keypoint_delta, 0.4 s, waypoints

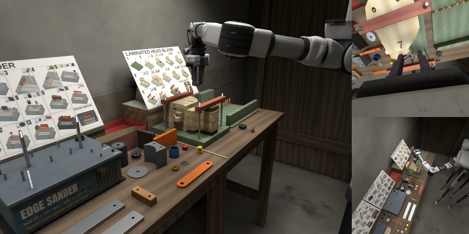R 94 210 1065, 0 100 -1, 67 0 74, 37. Base. Camera 1248, -1 33 94, 100 2 0

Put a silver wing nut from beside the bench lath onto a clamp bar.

R482495591529501497468501505 B500500500
